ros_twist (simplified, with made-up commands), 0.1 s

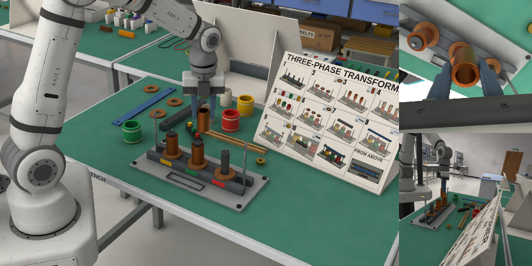R 495 182 983, 0 1 -100, 97 -22 0, 36. Base. Camera 211 -916 1620, 20 83 -52, 97 -24 0

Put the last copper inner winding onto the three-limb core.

twist: {linear: {x: 0.097, y: -0.219, z: 0.008}, angular: {x: -0.01, y: 0.07, z: 0.06}}
gripper: {position: 0.026}
cmd_vel: {linear: {x: 0.000, y: 0.000}, angular: {z: 0.00}}
